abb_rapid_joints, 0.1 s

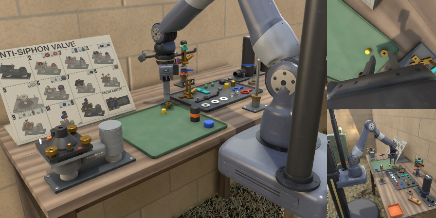R joints -7 39 88 0 53 -47, 512 57 59, 0 0 -100, 81 -59 0, 38. Torso joints 502. Base. Camera -346 723 443, 74 -56 -37, -62 -79 -4
MoveAbsJ [-7.2,38.8,88.2,-0.1,53.0,-46.9], vmax, fine, tool0;
g_MoveTo 37.5;
Set_torso [501.6];
Set_base [0.0,0.0,0.0];

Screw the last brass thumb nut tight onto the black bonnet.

MoveAbsJ [-6.4,39.4,87.8,-0.9,52.6,-51.3], vmax, fine, tool0;
Set_base [-0.1,0.1,0.0];
